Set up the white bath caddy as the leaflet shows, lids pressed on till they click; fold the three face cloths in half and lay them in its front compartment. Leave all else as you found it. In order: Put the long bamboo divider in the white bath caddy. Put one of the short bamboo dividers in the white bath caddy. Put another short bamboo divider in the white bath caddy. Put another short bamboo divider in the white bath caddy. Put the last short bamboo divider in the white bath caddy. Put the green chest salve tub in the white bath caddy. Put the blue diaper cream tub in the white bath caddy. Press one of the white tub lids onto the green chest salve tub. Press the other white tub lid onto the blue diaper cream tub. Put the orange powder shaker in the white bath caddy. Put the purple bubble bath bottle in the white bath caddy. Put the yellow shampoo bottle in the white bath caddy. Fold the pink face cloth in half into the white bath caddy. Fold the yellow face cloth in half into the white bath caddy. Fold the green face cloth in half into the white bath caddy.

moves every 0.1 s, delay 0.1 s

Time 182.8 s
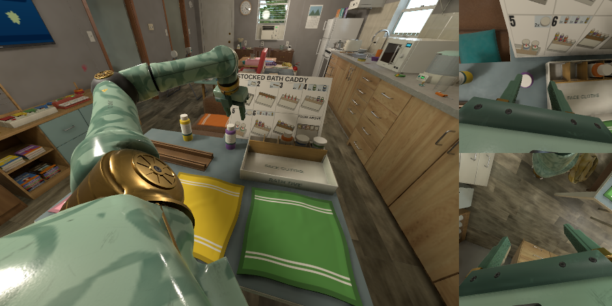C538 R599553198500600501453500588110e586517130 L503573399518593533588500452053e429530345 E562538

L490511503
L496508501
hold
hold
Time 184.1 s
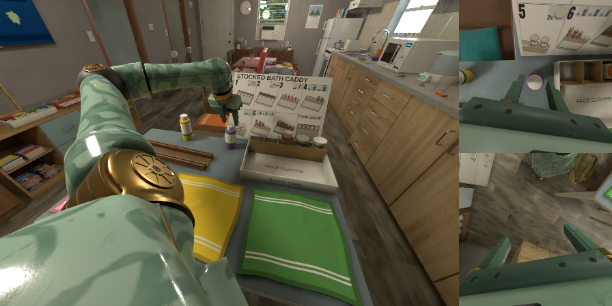C538 R599553198500600500453500588110e586517130 L500581399518593533588500453045e428529344 E562538

L500510499
L500507499
hold
hold
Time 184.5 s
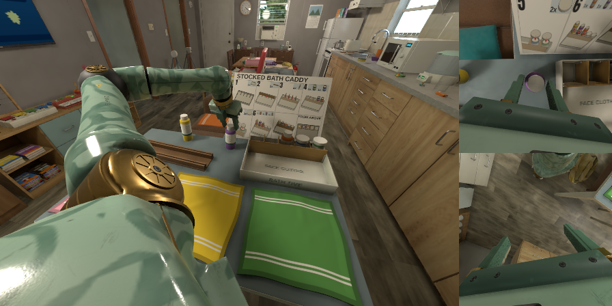C538 R599553198500600500453500588110e586517130 L500586399518593533588500453045e428529344 E562538

hold
L500500500500500500475
hold
hold
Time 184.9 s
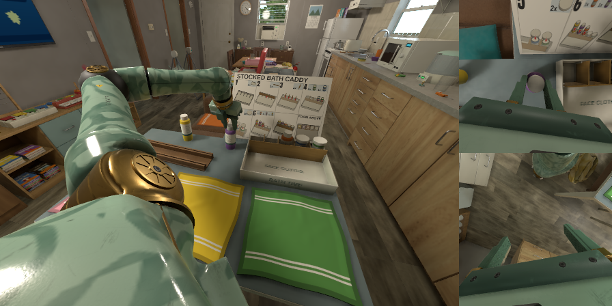C538 R599553198500600501453500588110e586517130 L500586399518593533588500453031e428530344 E562538

hold
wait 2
L499493500
L499486500
L500478500
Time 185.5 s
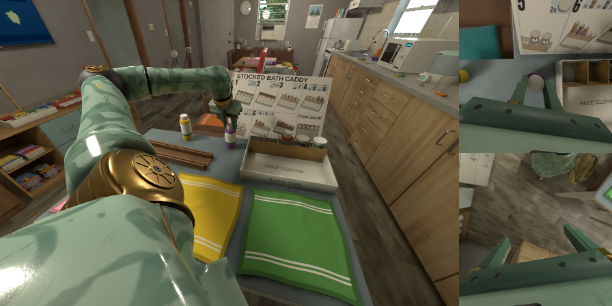C538 R599553198500600500453500588110e586517130 L500584399517593533588500453031e428529344 E562538

L500473499
L503471499501502499500
L507471499502505499500
L512473499502506499500
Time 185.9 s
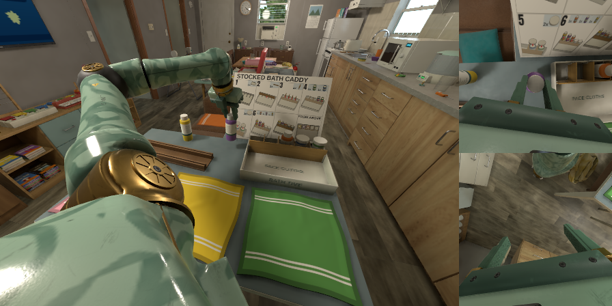C538 R599553198500600500453500588110e586517130 L501571399519592534586500450031e428529344 E562538

L517475498502506499500
L520482497502506499500
L521490497501505499500
L523494496500504499500
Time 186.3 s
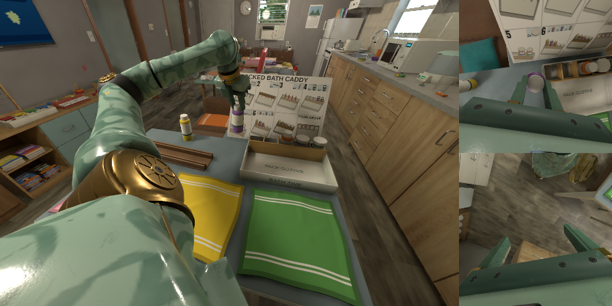C538 R599553198500600500453500588110e586517130 L510563398524591533582500442031e435537349 E562538

L525497496500504499500
L528498496501504500500
L530497494501504500500
L531496493500504500500
